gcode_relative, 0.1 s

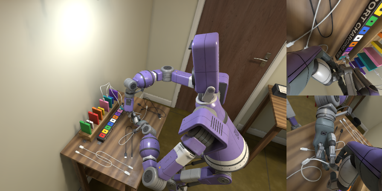R 520 -25 121, 9 -31 -95, -26 91 -32, 16, tips 17 25 106, 17 68 108, 7 44 74, -10 41 66. L 503 -24 125, 73 -61 30, -19 24 95, 1, tips 16 -38 124, 25 -54 125, 6 -55 125, -10 -42 56. Base. Camera 176 765 1049, 24 -71 -66, -92 -38 8

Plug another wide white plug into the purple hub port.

T1 G91 G1 X2.8 Y1.4 Z5.2
T2 G91 G1 X0.0 Y0.0 Z0.0 A0.0 B0.0 C0.0 S0.0
